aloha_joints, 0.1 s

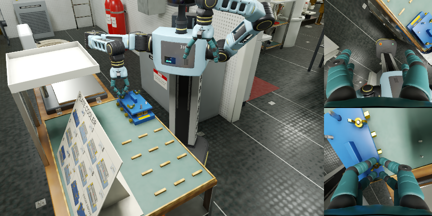R joints 104 64 -91 123 -82 92 -61, 412 -213 121, 10 4 -99, 51 -86 1, 3, tips 19 -10 131, 19 9 131, -19 10 131, -19 -9 131. L joints 157 39 -118 97 -40 104 -39, 372 175 341, 0 0 -100, 0 -100 0, 112, tips 19 66 131, 19 -66 131, -19 -66 131, -19 66 131. Torso joints 626. Base. Camera 1299 331 710, -78 -28 -56, -33 94 -2
[2.738, 0.682, -2.066, 1.689, -0.693, 1.809, -0.684, 1.00, 0.019, 0.066, 0.131, 0.019, -0.066, 0.131, -0.019, -0.066, 0.131, -0.019, 0.066, 0.131, 1.818, 1.112, -1.582, 2.146, -1.429, 1.598, -1.062, 0.03, 0.019, -0.010, 0.131, 0.019, 0.009, 0.131, -0.019, 0.010, 0.131, -0.019, -0.009, 0.131, 0.626, 0.000, 0.000, 0.000]

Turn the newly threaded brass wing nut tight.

[2.738, 0.682, -2.066, 1.690, -0.693, 1.810, -0.684, 1.00, 0.019, 0.066, 0.131, 0.019, -0.066, 0.131, -0.019, -0.066, 0.131, -0.019, 0.066, 0.131, 1.783, 1.053, -1.579, 2.097, -1.399, 1.672, -1.471, 0.02, 0.019, -0.009, 0.130, 0.019, 0.010, 0.131, -0.019, 0.010, 0.131, -0.019, -0.009, 0.131, 0.626, 0.000, 0.000, 0.000]
